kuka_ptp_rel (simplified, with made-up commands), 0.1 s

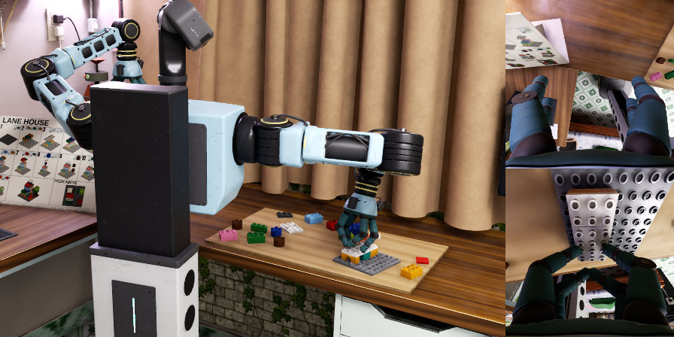R joints 92 89 -112 113 -83 85 -41, 309 -378 808, -29 14 -95, -45 -89 1, 28, tips 18 -19 130, 19 25 131, -19 5 126, -19 -5 126. L joints 125 62 -99 91 107 -112 120, 450 353 1105, 0 0 -100, 0 -100 0, 112, tips 19 66 131, 19 -66 131, -19 -66 131, -19 66 131. Torso joints 633. Base. Camera -1283 -651 1453, 91 32 -27, 33 -94 1

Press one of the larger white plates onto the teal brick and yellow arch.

R: PTP_REL {A1 0.59, A2 0.38, A3 0.79, A4 0.46, A5 0.32, A6 1.26, A7 0.31}
R: GRIP(13.3)
R: SET_thumb({thumb_x 0.0, thumb_y -13.1, thumb_z 5.0})
R: SET_index({index_x 0.0, index_y 15.9, index_z 10.0})
R: SET_middle({middle_x 0.0, middle_y 15.0, middle_z 8.0})
R: SET_ring({ring_x 0.0, ring_y -15.0, ring_z 8.0})
L: PTP_REL {A1 0.05, A2 0.21, A3 0.02, A4 0.14, A5 -0.01, A6 -0.03, A7 -0.04}
